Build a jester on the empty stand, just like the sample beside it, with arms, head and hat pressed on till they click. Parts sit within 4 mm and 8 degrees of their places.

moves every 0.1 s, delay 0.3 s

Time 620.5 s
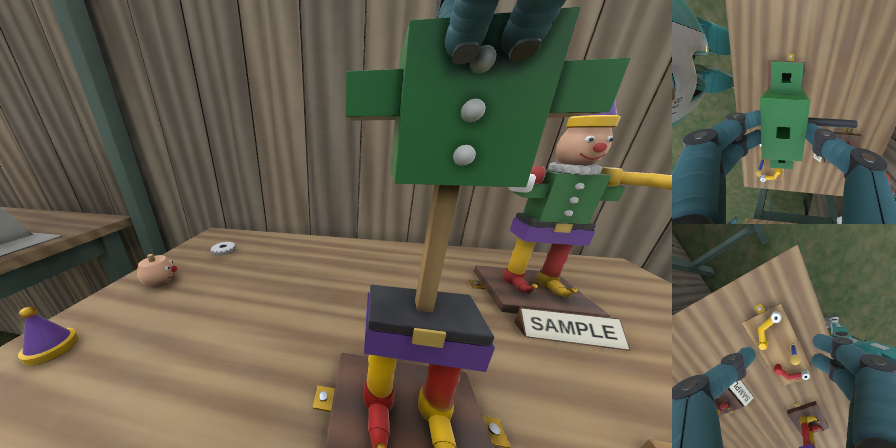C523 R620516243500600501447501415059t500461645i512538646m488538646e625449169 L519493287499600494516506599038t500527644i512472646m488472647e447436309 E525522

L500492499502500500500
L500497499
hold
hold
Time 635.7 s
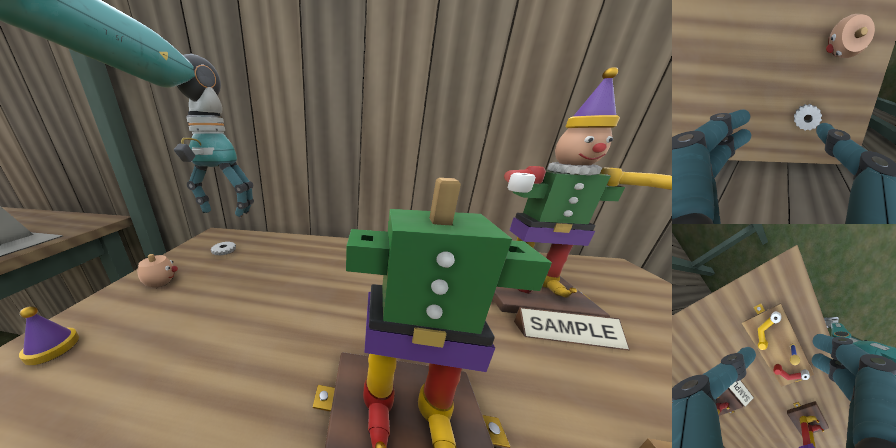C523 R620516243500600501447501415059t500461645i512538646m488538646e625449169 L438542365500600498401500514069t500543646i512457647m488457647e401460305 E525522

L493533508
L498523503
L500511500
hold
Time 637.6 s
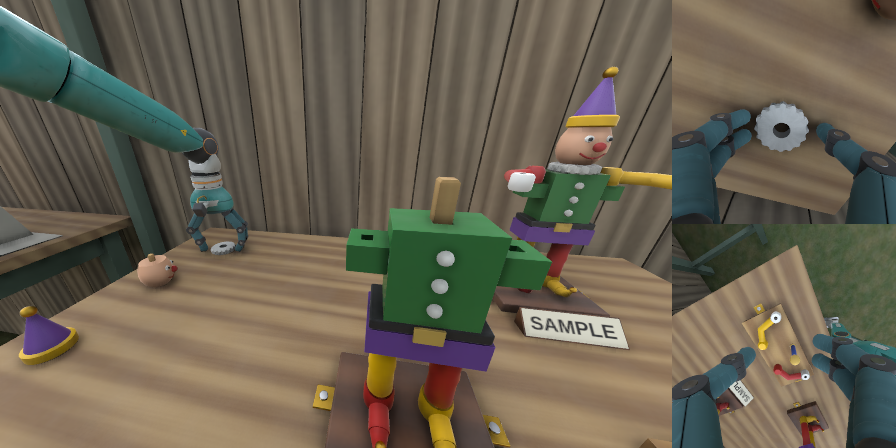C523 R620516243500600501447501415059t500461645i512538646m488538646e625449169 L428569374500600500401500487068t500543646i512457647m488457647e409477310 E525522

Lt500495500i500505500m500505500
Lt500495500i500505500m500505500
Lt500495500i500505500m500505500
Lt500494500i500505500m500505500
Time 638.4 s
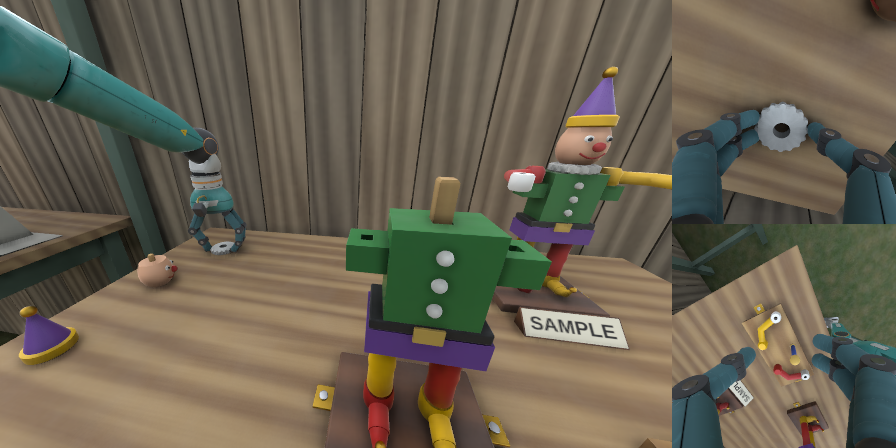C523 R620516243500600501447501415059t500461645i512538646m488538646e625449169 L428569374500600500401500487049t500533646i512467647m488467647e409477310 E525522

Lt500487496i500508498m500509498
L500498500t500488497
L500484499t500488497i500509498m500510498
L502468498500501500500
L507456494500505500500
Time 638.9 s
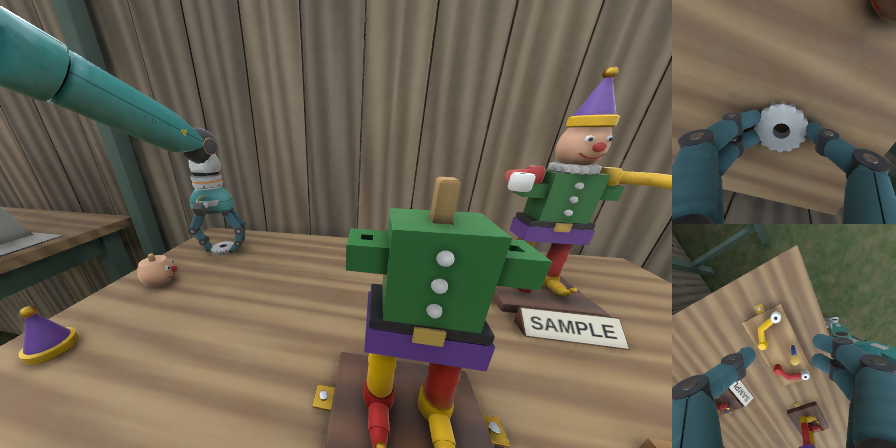C523 R620516243500600501447501415059t500461645i512538646m488538646e625449169 L428569374500600499401500487046t500531645i512469647m488468647e409477310 E525522

L513452487500509500500
L521455479500514500500
L527462473499519500500
L532470468499522500500
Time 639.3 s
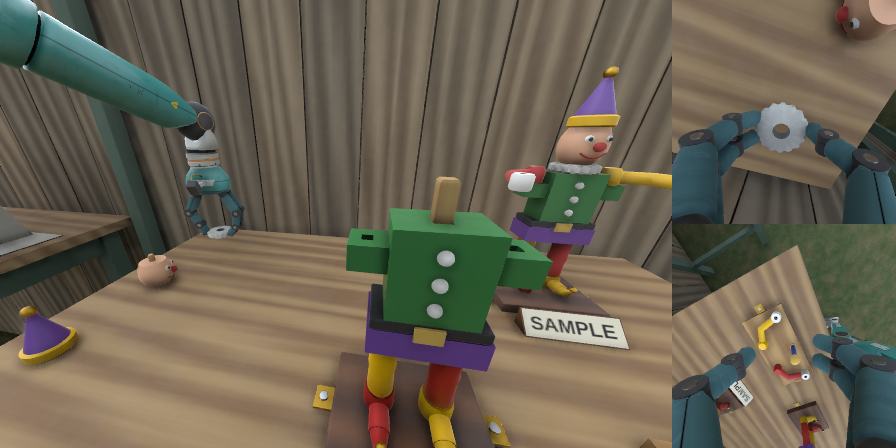C523 R620516243500600501447501415059t500461645i512538646m488538646e625449169 L430555372500600500400500492045t500531645i512469646m488468647e406470308 E525522

L535476466500523500500
L536479464500524500500e499485496
L537479464499524500500
L537480464499523500500
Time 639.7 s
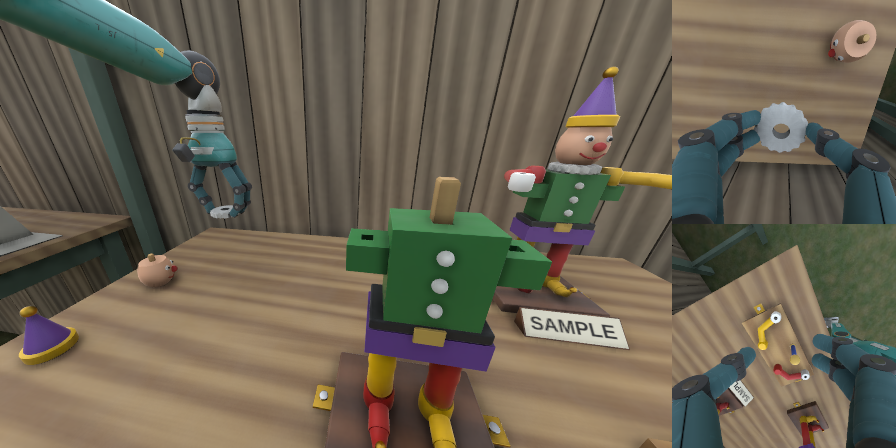C523 R620516243500600501447501415059t500461645i512538646m488538646e625449169 L443540360500600500402500521045t500531645i512469646m488468647e400459304 E525522

L537481464499523500500
L537479464499523500500
L537480464499523500500
L537480464500523499500e515489505
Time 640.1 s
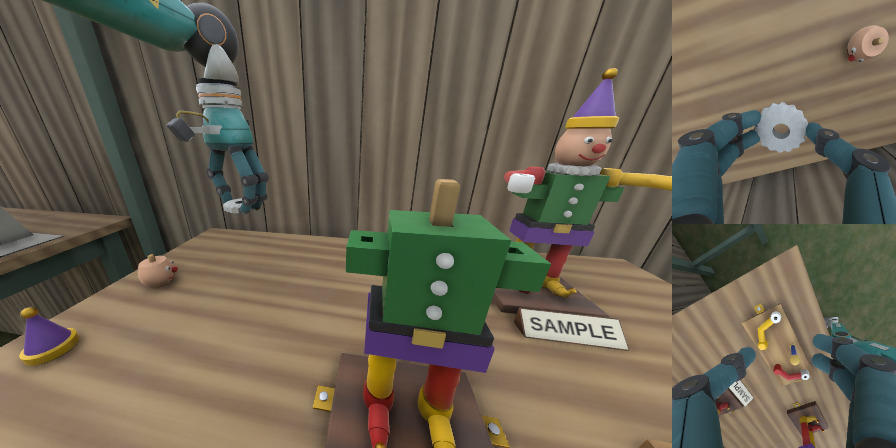C523 R620516243500600501447500415059t500461645i512538646m488538646e625449169 L458531345499600500415499553045t500531645i512469646m488468647e400454303 E525522

L536480464500523499500
L536480463499523500500
L537480464499524500500
L537480464499523500500
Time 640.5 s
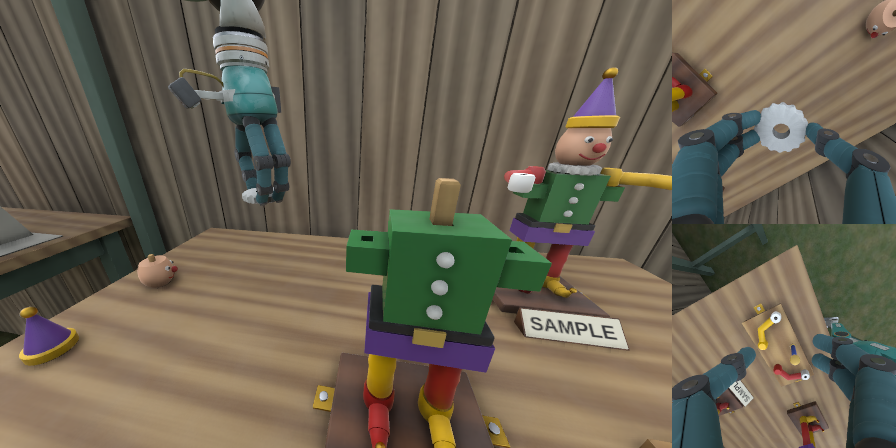C523 R620516243500600501447501415059t500461645i512538646m488538646e625449169 L475522329500600500439500579045t500531645i512469646m488468647e405450304 E525522

L537479464500523500500
L536479464500523500500e534487505
L536480464499523500500e537487504
L537480464499522500500e539486502
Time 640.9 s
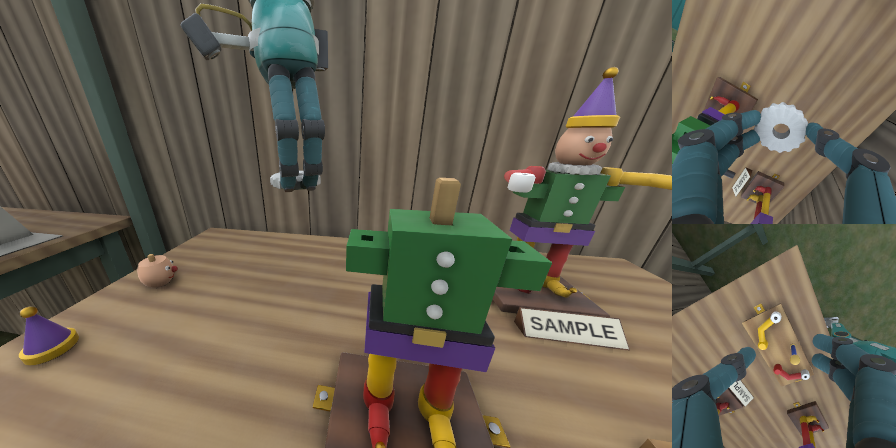C523 R620516243500600501447501415059t500461645i512538646m488538646e625449169 L491513314499600500470500595045t500531645i512469646m488468647e415446308 E525522

L537482464500520500500e541489501
L536480466500516499500
L531485469499510500500
L522500478500505500500
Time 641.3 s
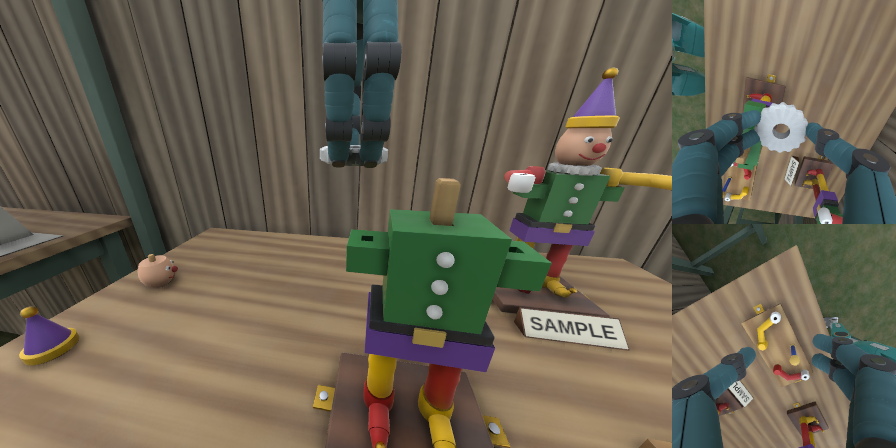C523 R620516243500600500447500415059t500461645i512538646m488538646e625449169 L507505299499600500503500600045t500531645i512469646m488468647e431441310 E525522

L513512487
L505512495
hold
hold
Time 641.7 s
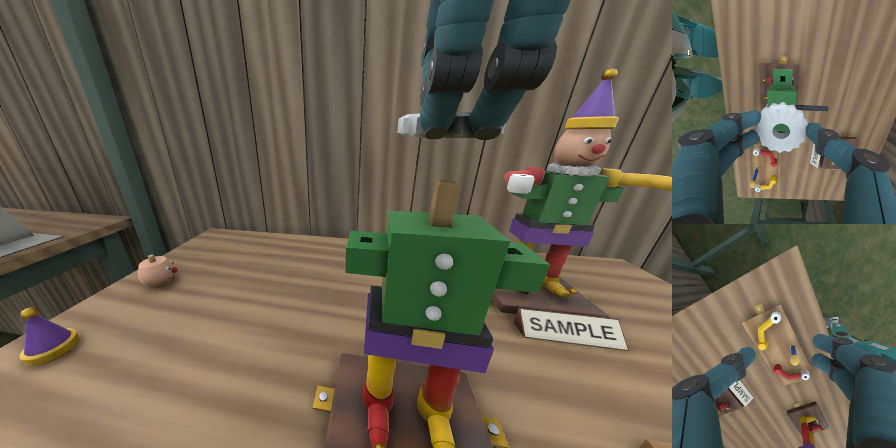C523 R620517243500600501447501415059t500461645i512538646m488538646e625450169 L518502287499600500516500599045t500531645i512469646m488468647e447438309 E525522

hold
L500505502498500499500
L500509504497500499500
L499509504498500499500
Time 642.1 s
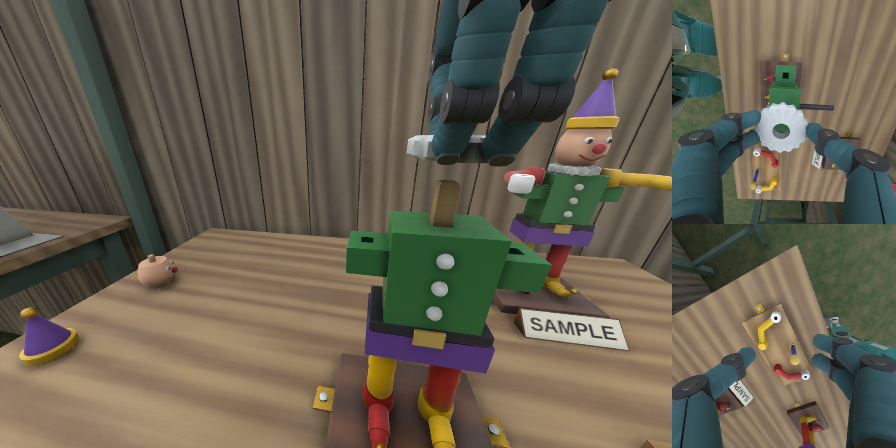C523 R620516243500600501447501415059t500461645i512538646m488538646e625450169 L519504287499600500516500599045t500531645i512469646m488468647e449439309 E525522

L500506502
L500506500
L500507500
L500511500
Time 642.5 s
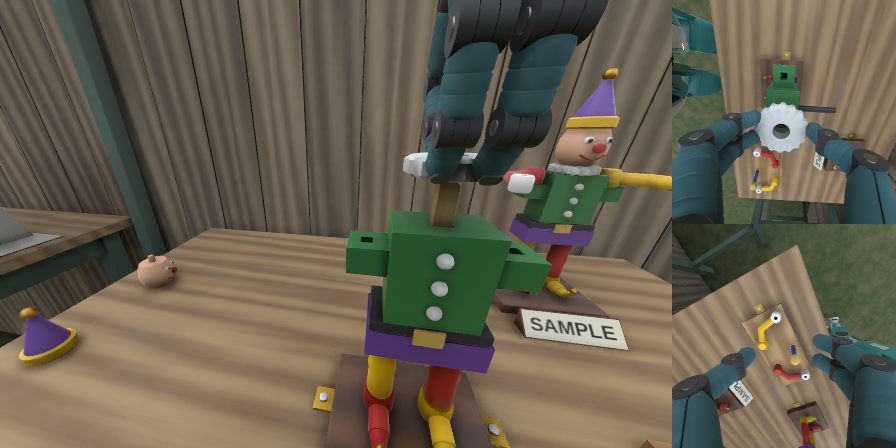C523 R620517243500600501447501415059t500461645i512538646m488538646e625450169 L519507288501600497516503599045t500531645i512469646m488468647e448441310 E525522

L500514500
L500515500
L500512500
L500507499
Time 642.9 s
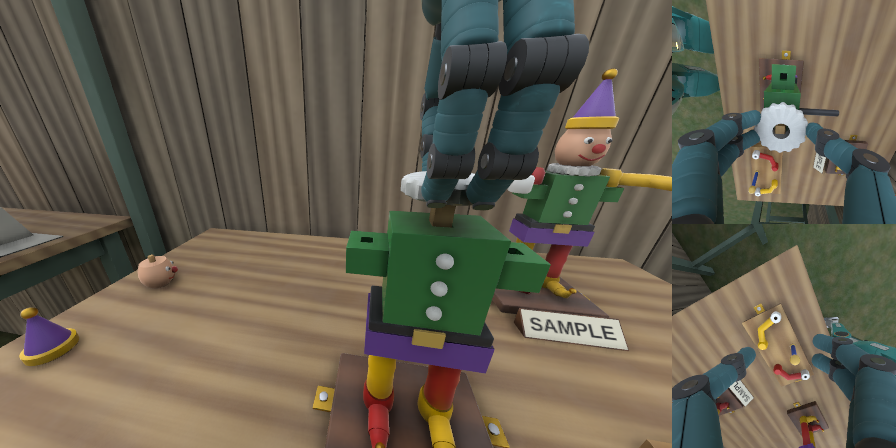C523 R620517243500600501447501415059t500461645i512538646m488538646e625450169 L519511288501600497516503599045t500531645i512469646m488468647e448443311 E525522

hold
hold
R498510508500492500500t500504500i500496500m500496500 Lt500492499i500507499m500507499
R496519515500482500500t500505500i500495500m500495500 Lt500497500i500502500m500503500
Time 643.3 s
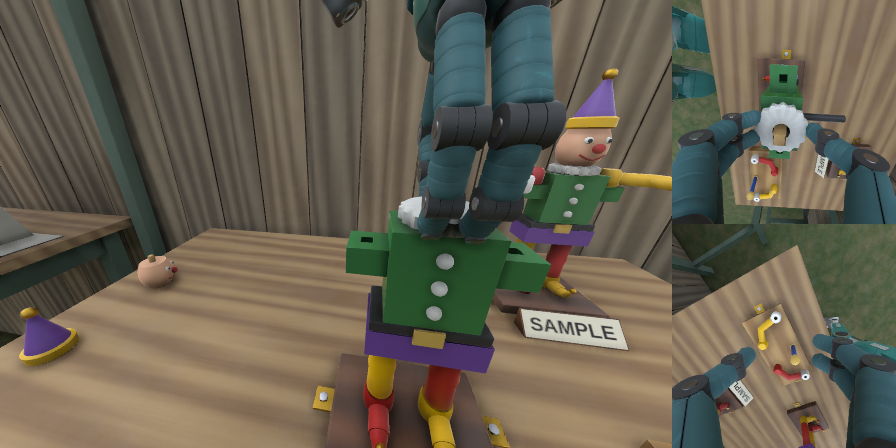C523 R620516243500600501447501415059t500461645i512538646m488538646e625450169 L519515288501600497516503599045t500531645i512469646m488468647e449445312 E525522

R496519515500472500500m500495500 Lt500501500i500499500m500499500
R497514511500464499500t500505500i500495500m500495500 Lt500502500i500498500m500498500
R498511509501460499500t500505500i500495500m500495500e502501511 Lt500503500i500497500m500497500
R498511508500459500500i500495500m500495500e503500511 Lt500504500i500496500m500496500
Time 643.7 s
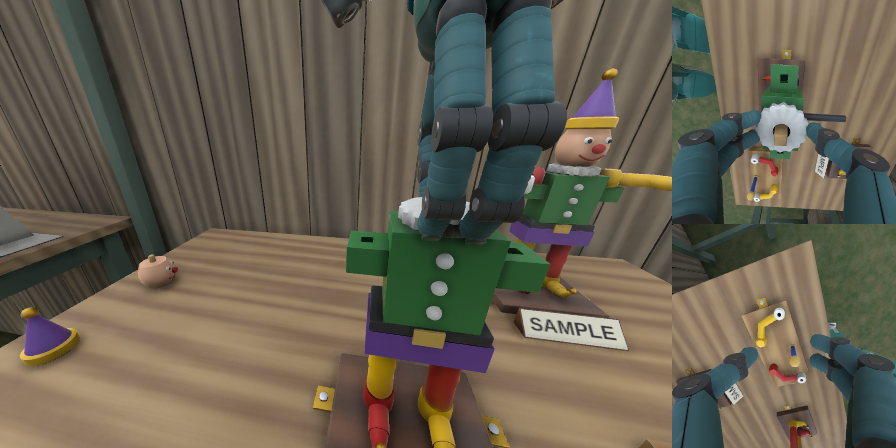C523 R619522247500600500463500407053t500465645i512534646m488534647e626451173 L519515288501600497516503599047t500532646i512469647m488467647e449445312 E525522

R498510509500459500500i500498500m500498500 L500500500t500506500i500495500m500495500
R497513508500460500500t500506499i500495499m500495499 L499500501m500497500
R498508509501460500500t500502500i500499500m500498500 L497483503i500497500
R498510507500459500500t500505499i500496499m500495499 L491474504
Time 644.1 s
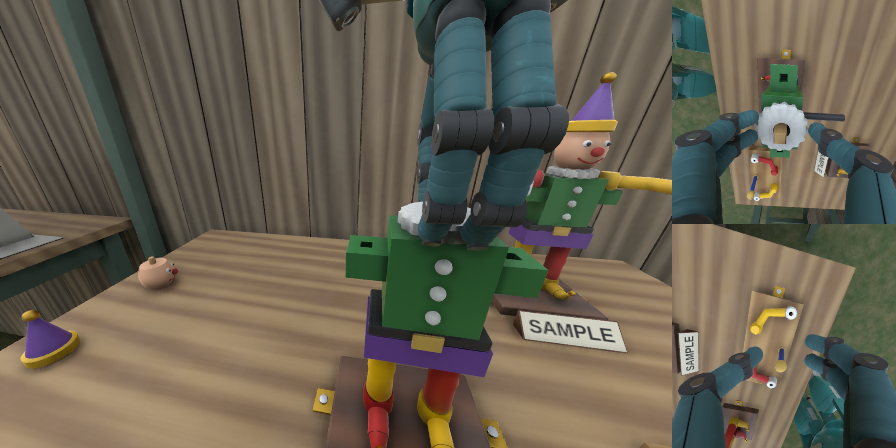C523 R618527251500600500521500402043t500469645i512529646m488529647e627452178 L519515288501600497516502599054t500535646i512465647m488464647e448445311 E525522

R498511508500459499500t500498501i500501501m500501501 L475481511
R498511509501459499500e501502511 L460494519
R497511509501459500500 L452503523e448502497
R497510508500460500500m500501500 L451506523
